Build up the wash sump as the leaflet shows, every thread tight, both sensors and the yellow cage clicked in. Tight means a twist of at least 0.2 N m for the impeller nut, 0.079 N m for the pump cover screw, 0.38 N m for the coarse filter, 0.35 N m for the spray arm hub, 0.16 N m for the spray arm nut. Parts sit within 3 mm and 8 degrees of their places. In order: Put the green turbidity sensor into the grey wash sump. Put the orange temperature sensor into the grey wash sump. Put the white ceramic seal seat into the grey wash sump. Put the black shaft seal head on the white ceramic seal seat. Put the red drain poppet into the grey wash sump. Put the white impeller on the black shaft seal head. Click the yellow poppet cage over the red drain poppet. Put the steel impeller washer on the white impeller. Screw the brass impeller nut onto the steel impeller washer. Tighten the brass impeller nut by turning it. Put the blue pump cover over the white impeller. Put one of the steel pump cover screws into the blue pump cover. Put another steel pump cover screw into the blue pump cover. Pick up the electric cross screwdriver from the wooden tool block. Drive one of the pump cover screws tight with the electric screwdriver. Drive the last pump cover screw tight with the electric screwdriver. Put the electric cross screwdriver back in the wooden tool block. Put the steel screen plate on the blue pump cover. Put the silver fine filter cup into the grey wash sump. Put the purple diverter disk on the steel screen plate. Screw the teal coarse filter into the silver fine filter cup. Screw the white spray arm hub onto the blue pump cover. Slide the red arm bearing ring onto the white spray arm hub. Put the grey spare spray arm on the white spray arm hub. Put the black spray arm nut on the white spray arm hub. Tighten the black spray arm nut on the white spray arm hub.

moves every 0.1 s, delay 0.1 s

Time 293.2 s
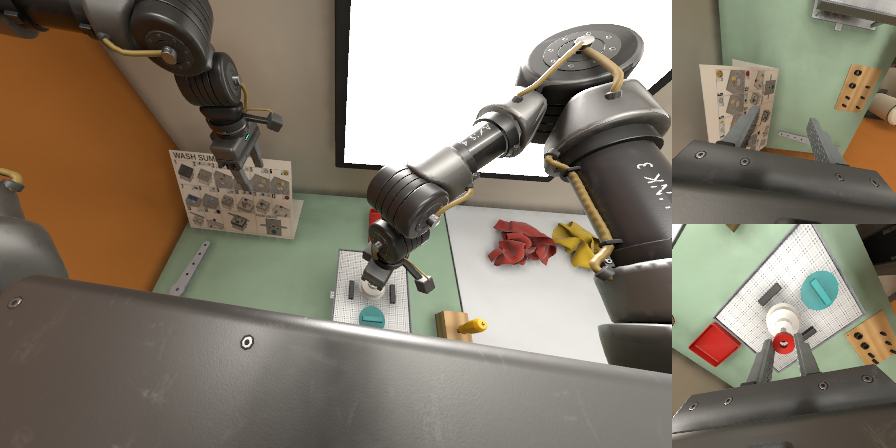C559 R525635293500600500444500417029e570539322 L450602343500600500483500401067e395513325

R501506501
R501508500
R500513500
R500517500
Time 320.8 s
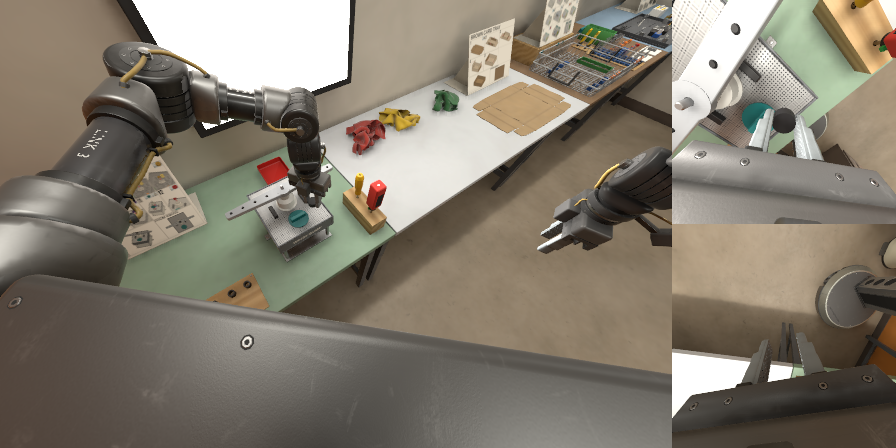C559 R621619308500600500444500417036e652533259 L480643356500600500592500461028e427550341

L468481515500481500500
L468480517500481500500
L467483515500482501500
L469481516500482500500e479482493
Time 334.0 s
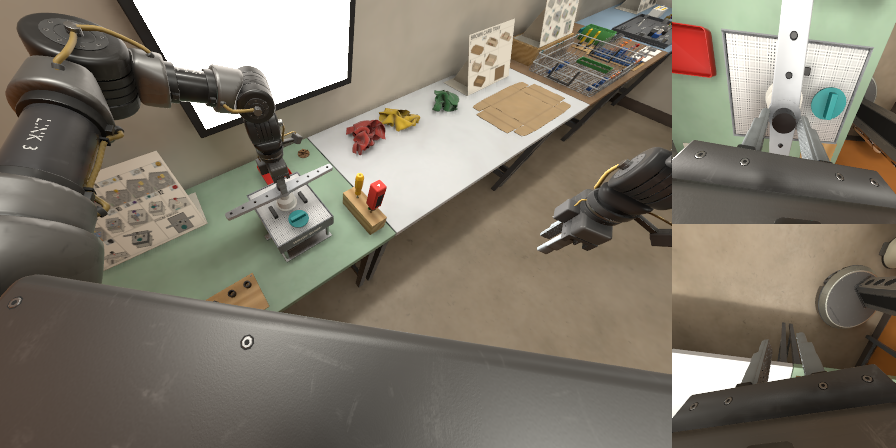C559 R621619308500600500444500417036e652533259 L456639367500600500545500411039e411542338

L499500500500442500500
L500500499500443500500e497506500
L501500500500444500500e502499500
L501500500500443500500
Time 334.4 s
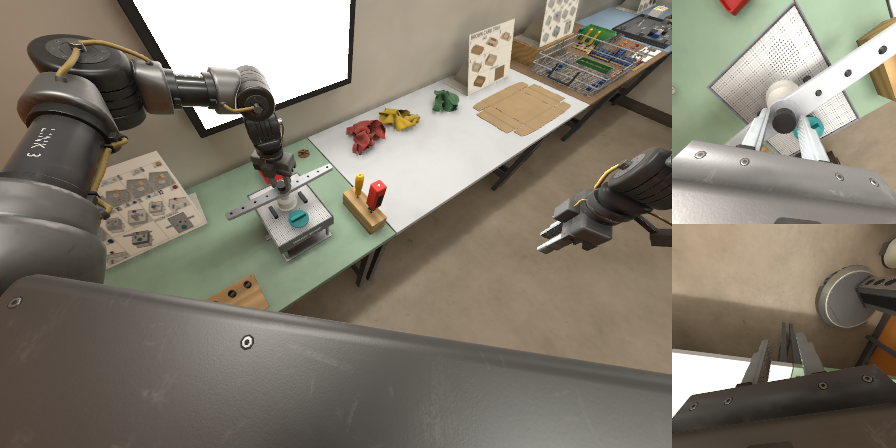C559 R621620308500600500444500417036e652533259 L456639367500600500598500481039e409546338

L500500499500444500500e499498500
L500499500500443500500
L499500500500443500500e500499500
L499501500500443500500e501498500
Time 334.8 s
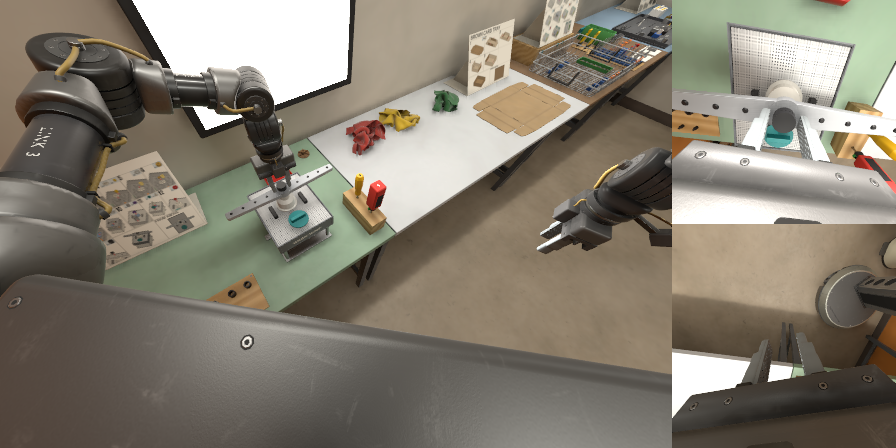C559 R621620308500600500444500417036e652533260 L456640367500600500582500557039e409546338

L500499500500444500500
L501499500500444500500e501500500
L500500500500443500500e501500500
L500500500500443500500e501500500
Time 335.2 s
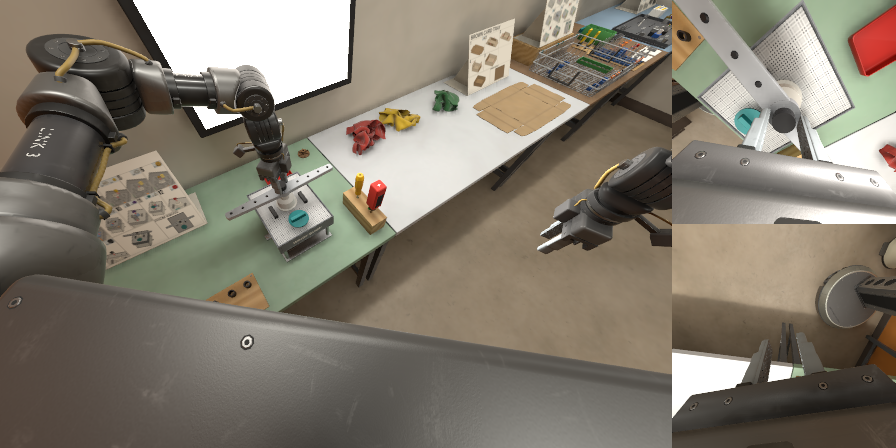C559 R621619308500600500444500417036e652533259 L456639367500600500516500599039e409546338

L500500500500443500500e502500500
L500500499500443500500
L500499500500443500500e500500500
L499500499500444500500e500498500
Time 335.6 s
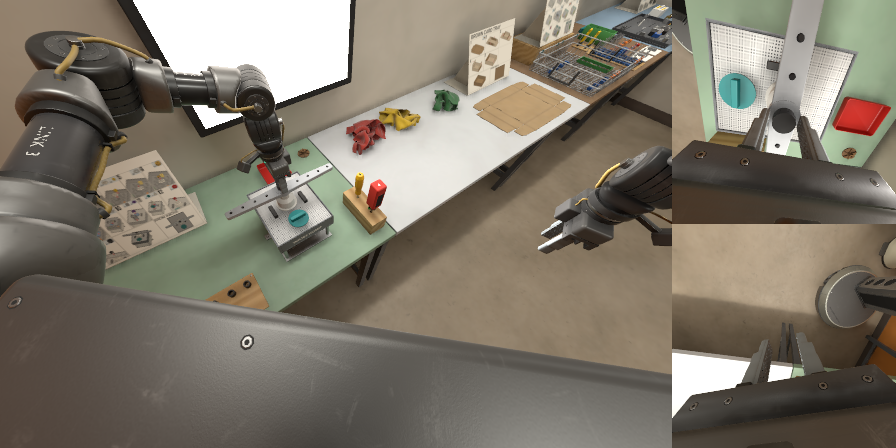C559 R621619308500600500444500417036e652532259 L456639367500600500439500579039e409546338

L500500500500444499500
L500501499500447499500
L499500500500466500500
L499499500500486500500
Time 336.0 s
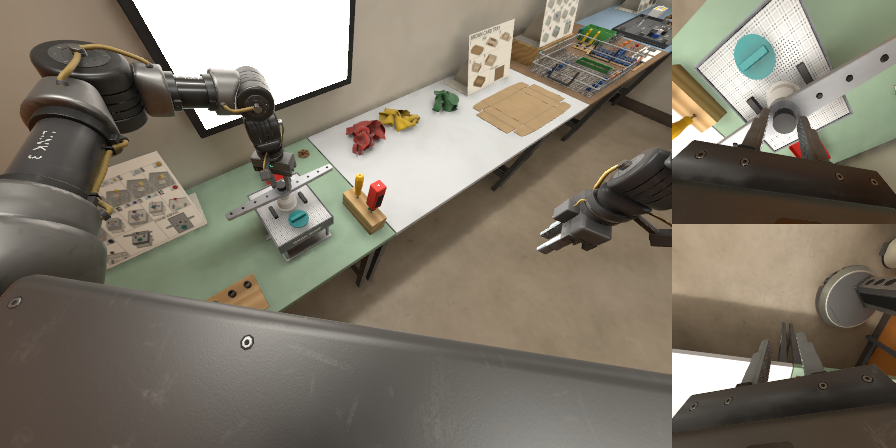C559 R621620308500600500444500417036e652533260 L456640367500600500401500513039e408548338

L500500500
Le501497500
hold
hold
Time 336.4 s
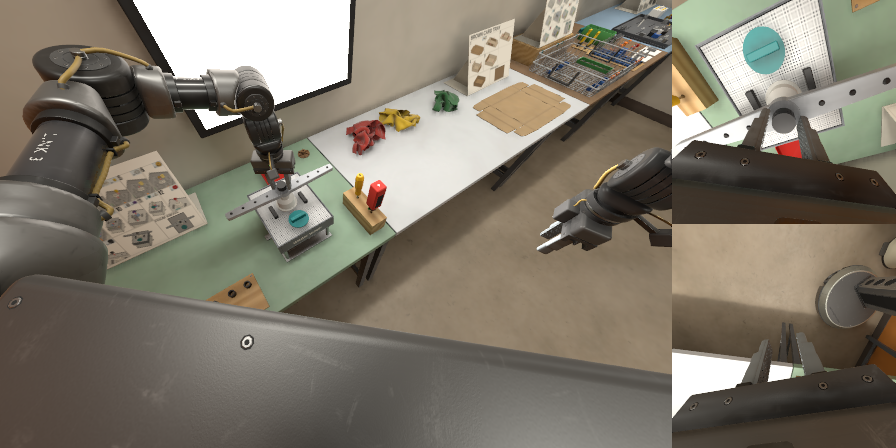C559 R621620308500600500444500417036e652533259 L456639367500600500400500500039e408548338

hold
L500500500500500500461
hold
hold
hold
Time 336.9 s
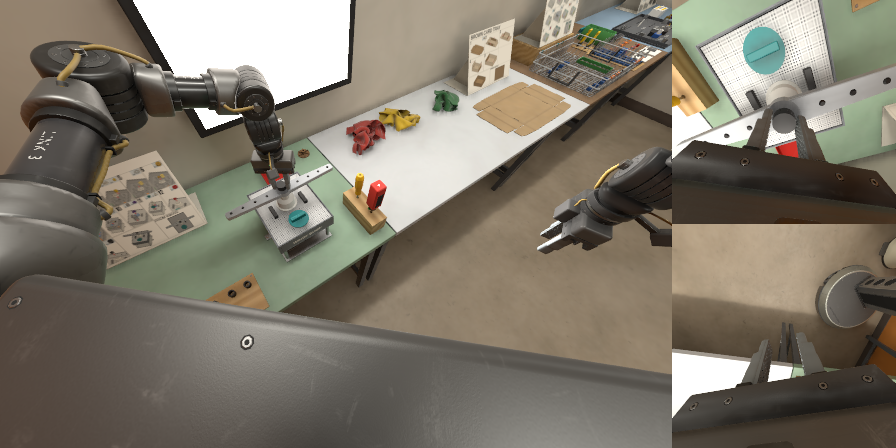C559 R621619308500600500444500417036e652533259 L456639367500600500400500501029e408548338

L500500500500512500500
L500500500500534500500
L500500500500550500500
L500500500500555500500e505487501
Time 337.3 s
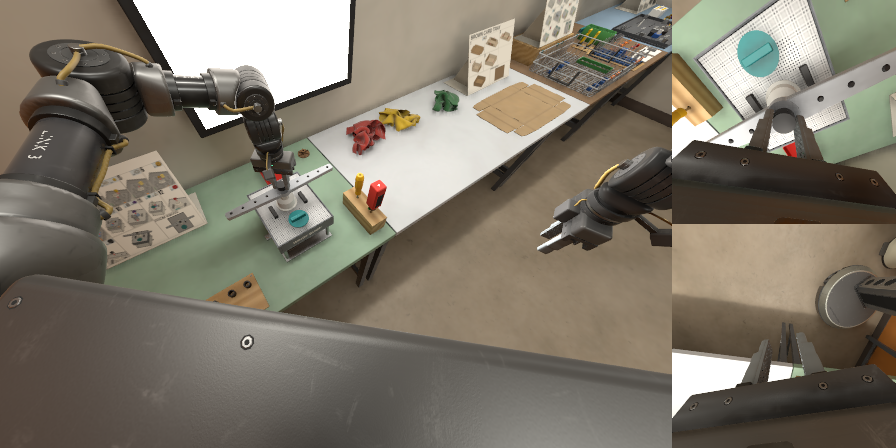C559 R621619308500600500444500417036e652533259 L456639367500600500402500521029e408547338

L500500500500556500500
L500500500500557500500
L500500500500557500500
L500500500500557500500
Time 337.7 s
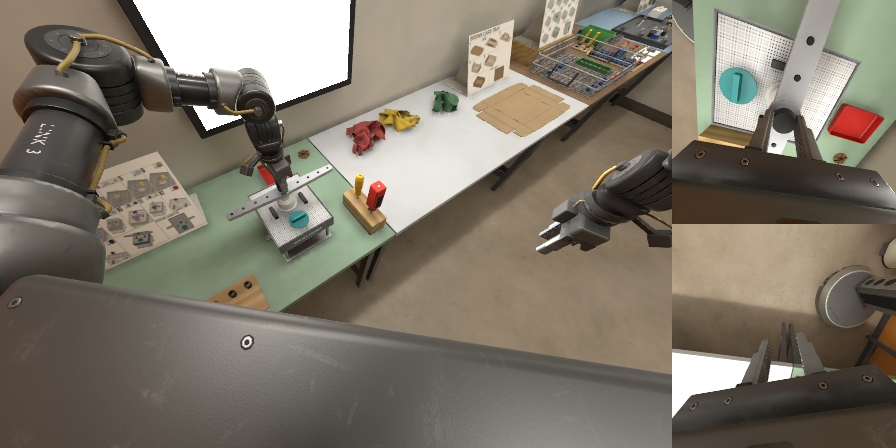C559 R621620308500600500444500417036e652533260 L456640368500600500447500585029e410544338

L500500500500556500500e506486500
L500500500500557500500
L500500500500557500500
L500500500500557500500e502495500
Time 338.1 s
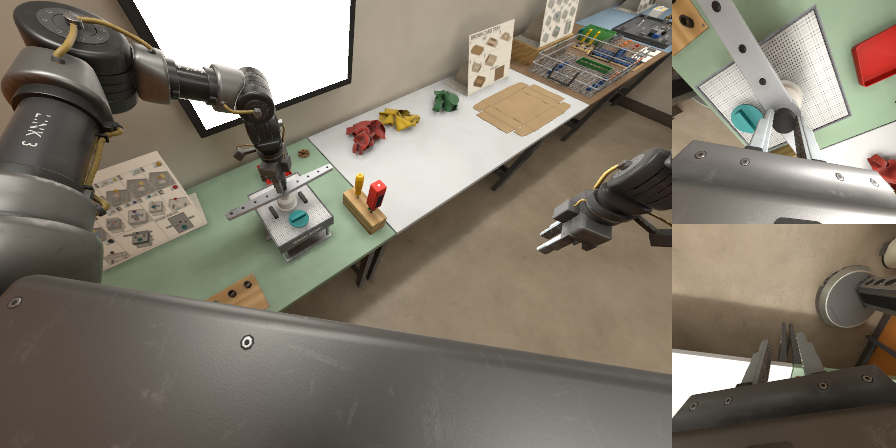C559 R622619308500600500444500417036e652533260 L456639368500600500524500597029e413538338

L500500500500557500500
L500500500500557500500e501498500
L500500500500557500500e499501500
L500500500500557500500
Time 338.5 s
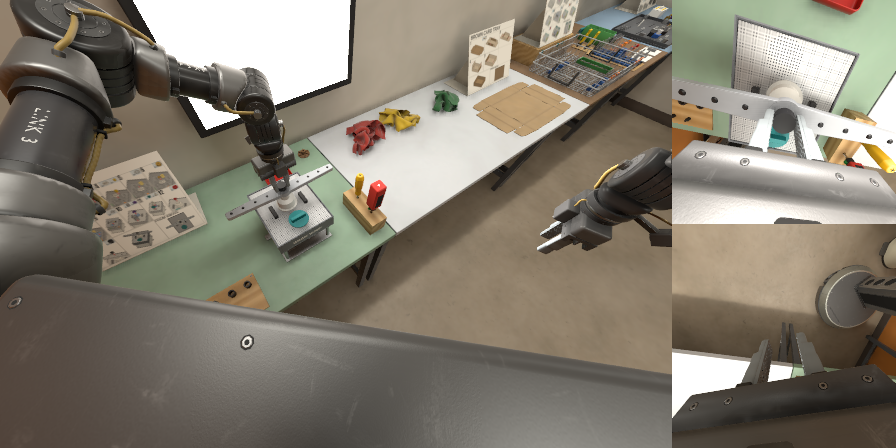C559 R621619308500600500444500417036e652533259 L456640367500600500586500550029e414536338

L500500500500557500500e500500500
L500500500500557500500e499503500
L500500500500557500500
L500500500500557500500e501498500
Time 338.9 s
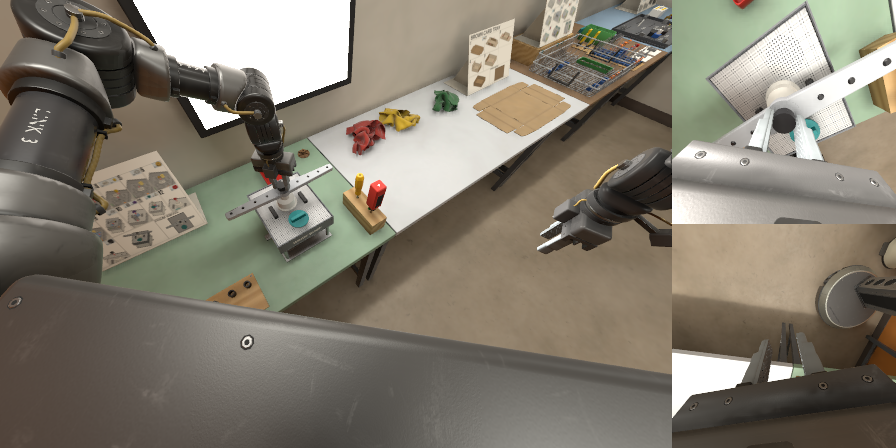C559 R621619308500600500444500417036e652533259 L456640367500600500596500473029e413537338

L500500500500557500500e499501500
L500500500500557500500
L500500500500557500500e498503500
L500500500500557500500
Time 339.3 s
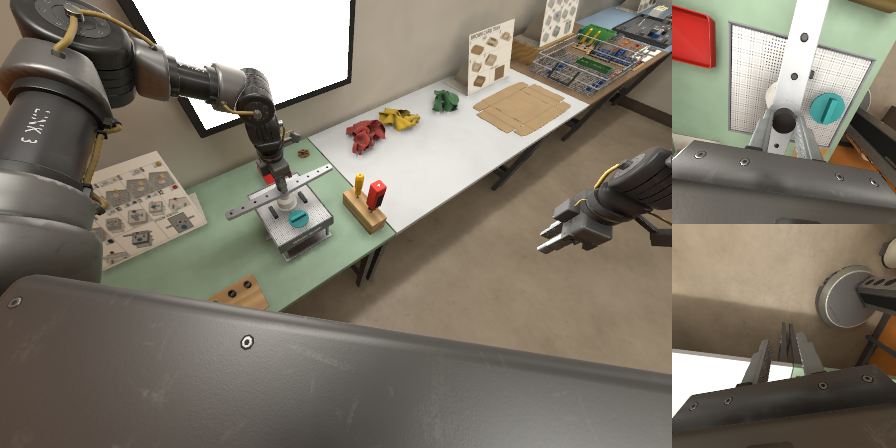C559 R621619308500600500444500417036e652533259 L456640367500600500547500412029e414536338

L500500500500557500500e499502500
L500500500500557500500
L500500500500556500500
L500500500500557500500
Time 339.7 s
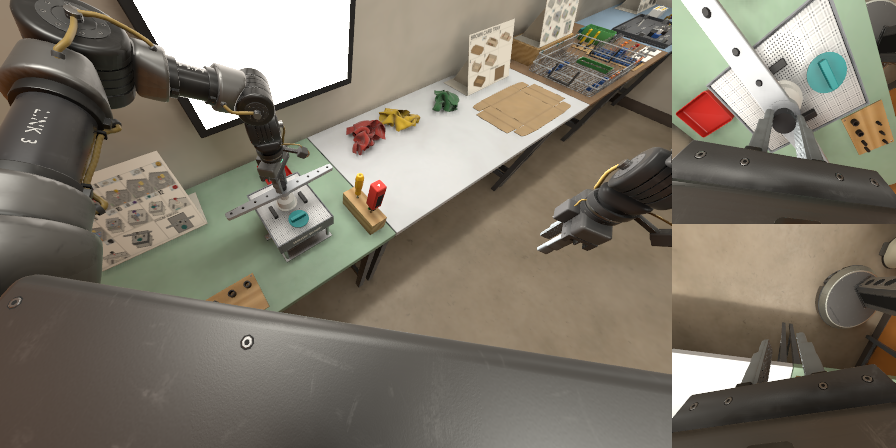C559 R621619308500600500444500417036e652533259 L456640367500600500469500405029e413536338

L500500500500545500500
L500500500500523500500
hold
hold
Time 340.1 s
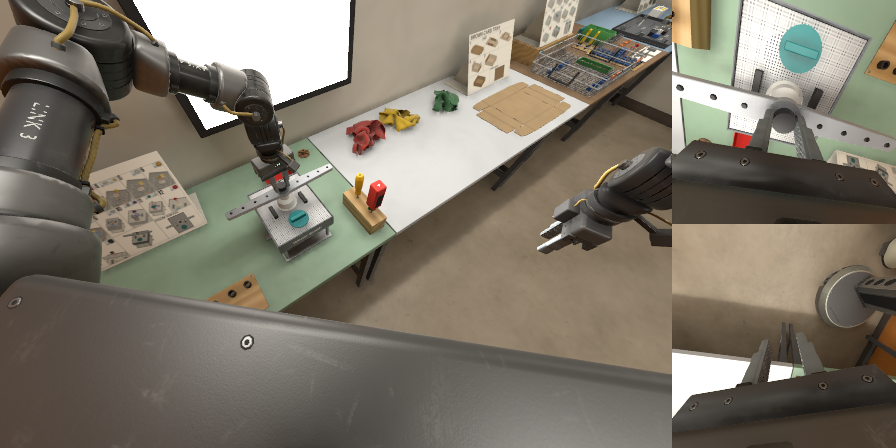C559 R621620308500600500444500417036e652533260 L456640368500600500420500439029e415533338

hold
L500500500500500500510
hold
hold
hold
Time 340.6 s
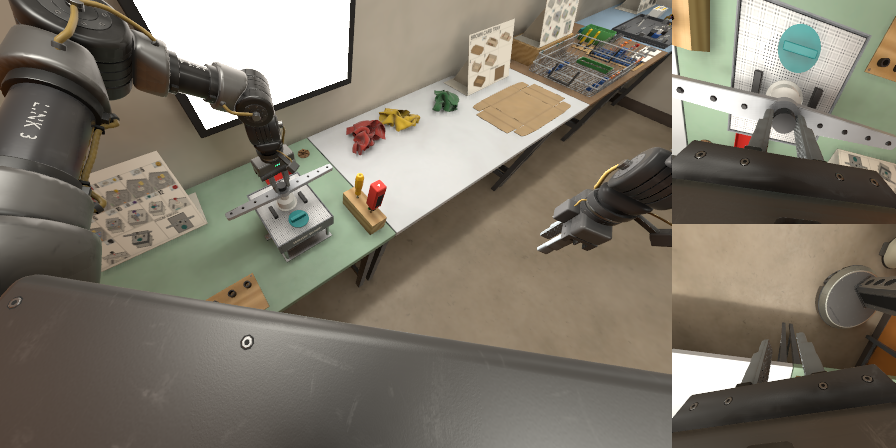C559 R621619308500600500444500417036e652533259 L456640367500600500420500440037e415533338

hold
hold
L500500499500488500500
L500500499500467500500
L500500500500450500500
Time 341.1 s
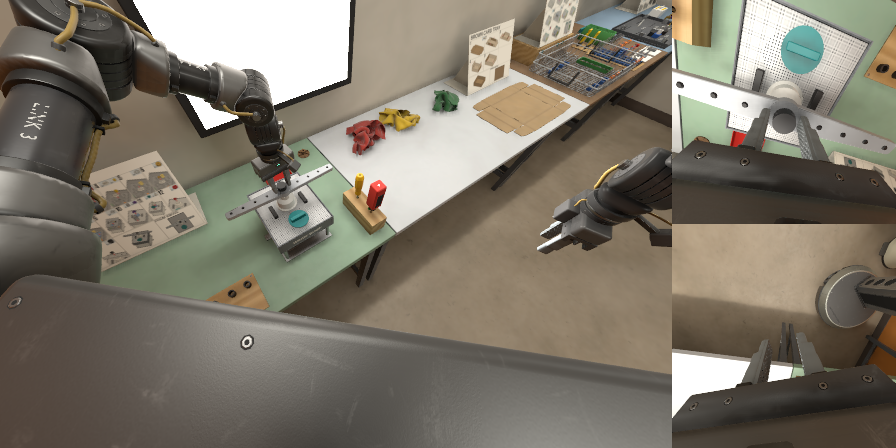C559 R621619308500600500444500417036e652533259 L456640367500600500428500431039e415534338

L499500500500444500500
L499500500500444500500
L499500500500443500500
L500500500500443500500
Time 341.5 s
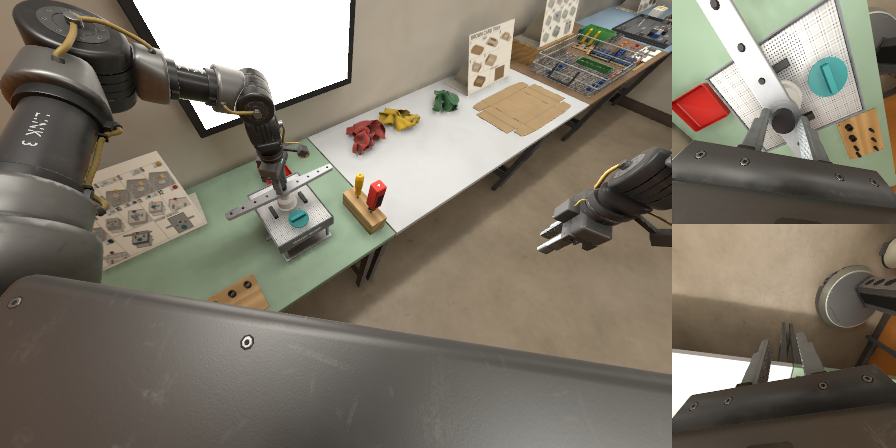C559 R621619308500600500444500417036e652533259 L456640367500600500497500400039e412538338

L500500500500443500500
L500500500500444500500e498507500
L500500500500444500500
L500500500500443500500
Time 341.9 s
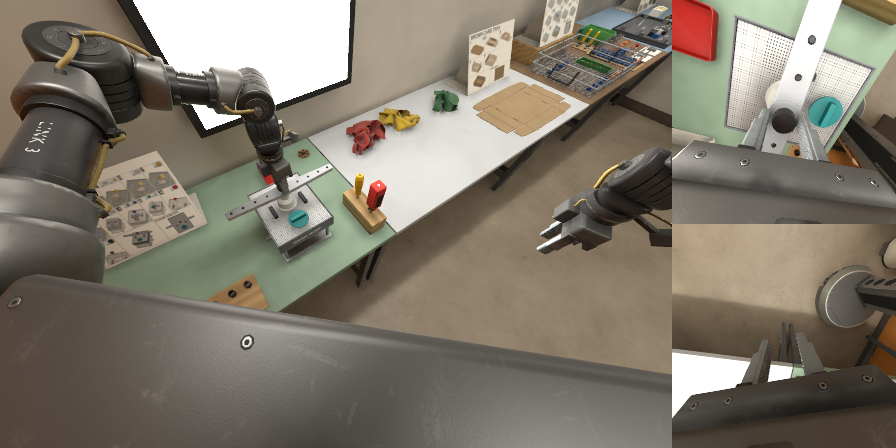C559 R621620308500600500444500417036e652533259 L456640367500600500570500429039e410543338

L500500499500443500500
L500500500500444500500e497505500
L500500500500444500500e500500500
L500500500500443500500
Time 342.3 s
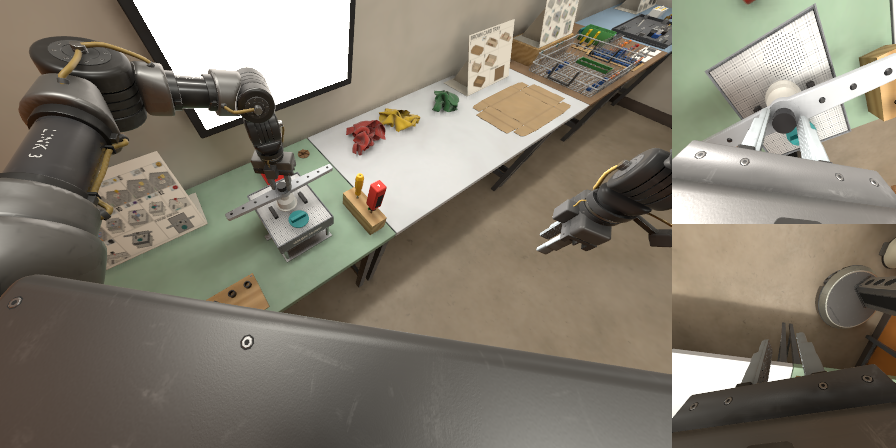C559 R621620308500600500444500417036e652533259 L456640367500600500600500501039e409547338

L501500499500443500500e500500500
L500500500500443500500
L500499500500444500500e500500500
L499500499500444500500e500497500
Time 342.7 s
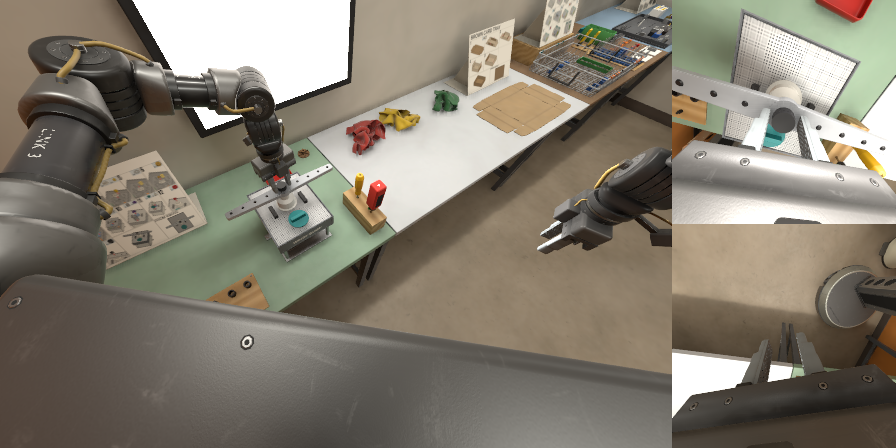C559 R621619308500600500444500417036e652533259 L456640367500600500569500573039e409547338

L500500500500443500500
L500500500499443500500e502499500
L500500500499443500500
L500499500500444500500e501497500
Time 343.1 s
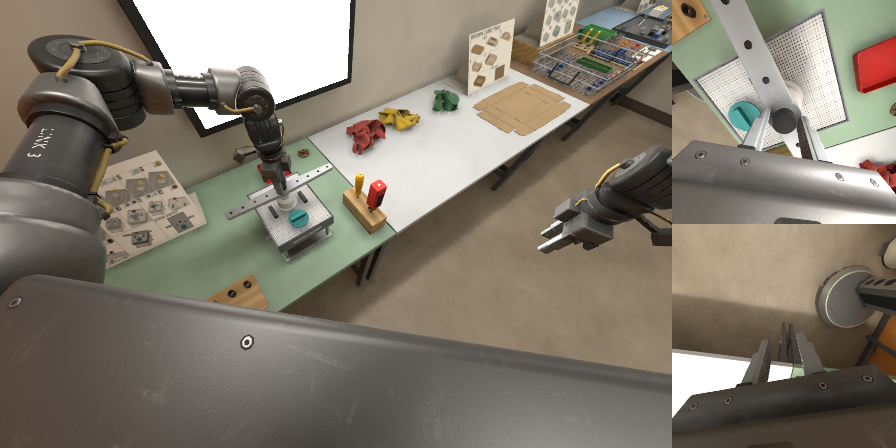C559 R621619308500600500444500417036e652532259 L456639367500600500495500600039e409546338

L500500500500443500500e501498500
L500500500500443500500
L499501499500443500500e499499500
L499499500500443500500
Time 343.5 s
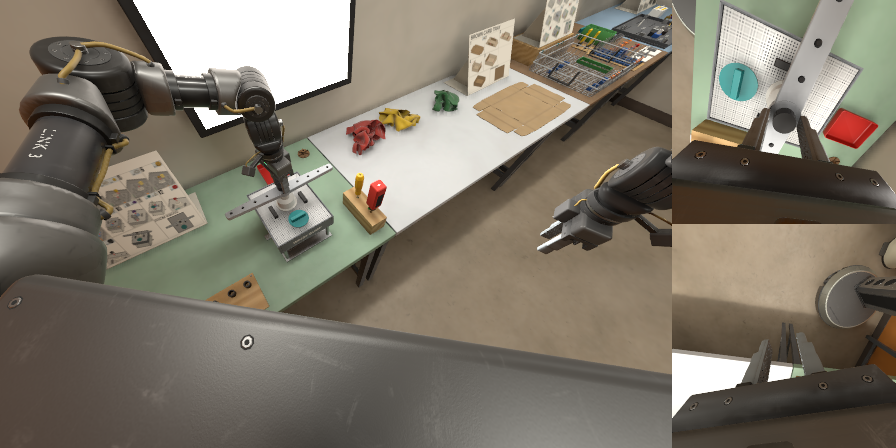C559 R621619308500600500444500417036e652533260 L456640367500600500425500566039e409547338

L500499500500444500500
L500501499500455500500
L500500500500477500500
hold
